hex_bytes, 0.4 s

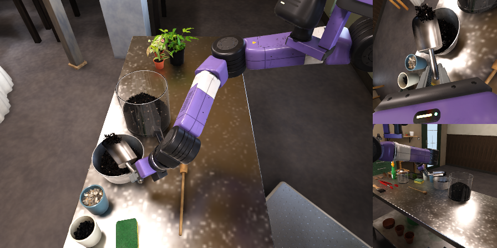R -164 705 390, -56 82 13, 70 37 61, 21. Camera 837, -1 76 65, 100 1 0

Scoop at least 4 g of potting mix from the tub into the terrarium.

7077546857F89287F3FFF
